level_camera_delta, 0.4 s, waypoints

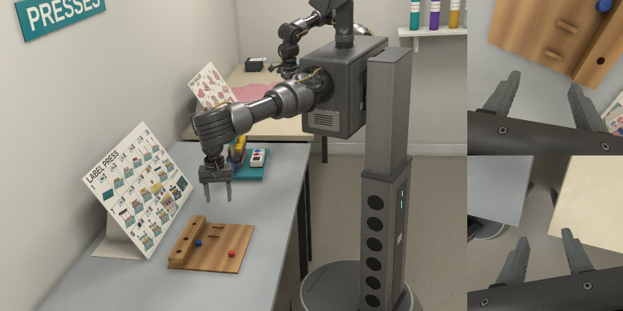R 194 757 2220, 0 100 0, -26 0 97, 42. L -132 857 1489, 0 100 0, -100 0 5, 62. Base. Camera 1759, -4 43 90, 100 9 0

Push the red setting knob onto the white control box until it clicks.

R502500502500500500500 L500499502500500500500 B492500551
